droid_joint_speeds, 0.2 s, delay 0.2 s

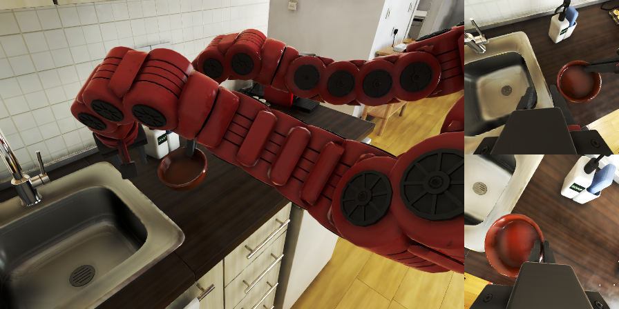R joints -3 20 -18 10 -28 -31 4, 693 88 1040, 30 -3 -95, 40 -90 15, 6. L joints 50 11 -34 22 -34 -36 -48, 676 260 1093, 45 -24 -86, -29 -95 12, 36. Torso joints 873. Camera 179 453 1459, 58 -58 -57, -71 -71 1

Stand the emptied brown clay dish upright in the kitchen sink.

[0.06, -0.06, -0.03, 0.02, 0.20, 0.06, 0.09, 1.00, -0.18, -0.06, 0.14, 0.09, 0.29, -0.01, -0.16, 0.55, 0.002]
